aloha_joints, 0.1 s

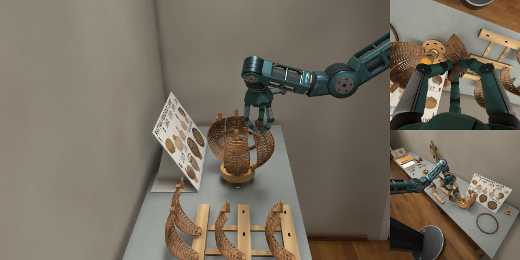R joints -38 48 60 -44 -115 -91, 527 258 281, -1 -3 -100, -38 93 -2, 14, tips 0 -14 151, 15 9 152, -13 7 152. Torso joints 831. Base. Camera -116 1244 855, 62 -65 -44, -74 -67 -7
[-0.663, 0.835, 1.052, -0.767, -2.002, -1.596, 0.10, 0.000, -0.014, 0.151, 0.015, 0.009, 0.152, -0.013, 0.007, 0.152, 0.831, 0.000, 0.000, 0.000]

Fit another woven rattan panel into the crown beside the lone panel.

[-0.633, 0.807, 1.106, -0.767, -1.984, -1.583, 0.00, 0.000, 0.005, 0.140, -0.010, -0.006, 0.135, 0.012, -0.007, 0.134, 0.831, 0.000, 0.000, 0.000]
